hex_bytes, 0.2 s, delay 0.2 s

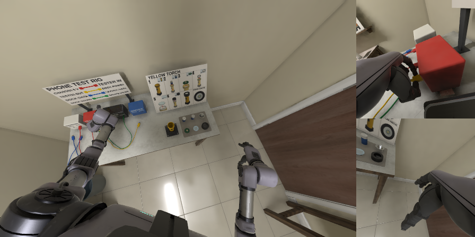R 377 744 60, 0 100 0, 30 0 96, 96, tips 15 -12 123, 26 105 124, 5 106 125, -16 106 122, -40 102 103. L -591 844 274, -13 98 15, 89 5 45, 4, tips 14 -33 108, 22 -59 110, 5 -46 63, -12 -43 55, -28 -41 50. Base. Head 17 69. Camera 876, 0 93 36, 100 0 0

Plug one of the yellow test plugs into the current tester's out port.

8008008008008008000008008008008008008008008008008008008008008008008268137F48097FB7E1FFF8077BE7CC7F38347CC800800800800800800800800800800800800800800
